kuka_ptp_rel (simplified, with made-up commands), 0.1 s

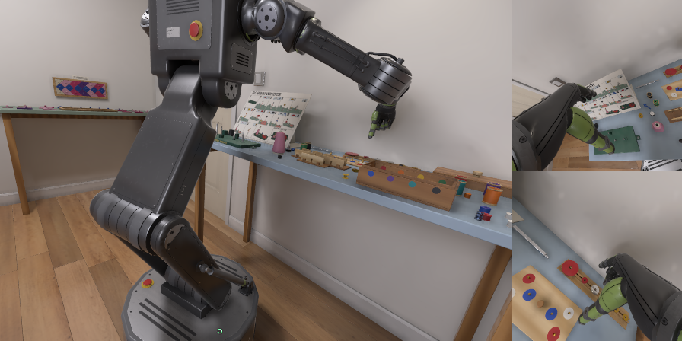R joints 17 63 -9 85 69 -61 2, 500 -481 917, 0 12 -99, 100 -2 0, 72, tips 15 -12 123, 15 106 124, 6 44 74, -10 40 67, -21 39 60. L joints 142 10 -93 104 -76 86 -87, 355 -52 1260, 0 0 -100, -100 0 0, 96, tips 15 12 123, 21 -106 124, 4 -106 125, -13 -107 122, -28 -104 102. Torso joints 458. Base. Camera -576 -529 1005, 85 45 -28, 49 -87 9

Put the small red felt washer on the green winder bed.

R: PTP_REL {A1 -0.06, A2 0.05, A3 0.02, A4 0.21, A5 -0.08, A6 -0.02, A7 0.19}
R: GRIP(71.7)
L: PTP_REL {A1 0.02, A2 0.18, A3 0.02, A4 0.18, A5 0.00, A6 -0.01, A7 0.03}
